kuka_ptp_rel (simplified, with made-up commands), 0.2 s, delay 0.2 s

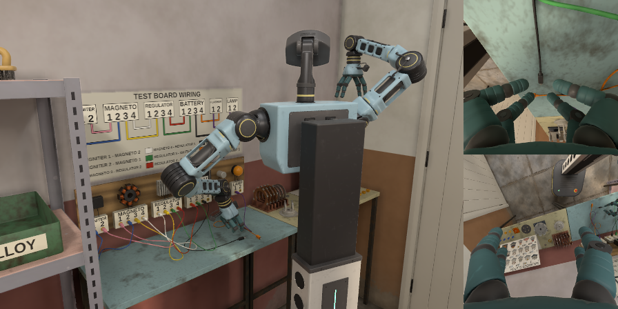R joints 32 140 -4 106 143 -108 -82, 266 -393 624, 0 0 -100, 0 100 0, 112, tips 19 -66 131, 19 66 131, -19 66 131, -19 -66 131. L joints 1 57 -48 117 -130 56 52, 296 166 56, 5 -36 -93, 99 12 0, 29, tips 19 23 109, 19 -23 109, -19 -18 131, -19 18 131. Torso joints 852. Base. Camera -946 686 692, 90 -37 -22, -38 -93 -1

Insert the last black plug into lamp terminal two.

L: PTP_REL {A1 -0.28, A2 -1.95, A3 -0.69, A4 -2.67, A5 -1.84, A6 -0.94, A7 0.24}
L: GRIP(29.9)
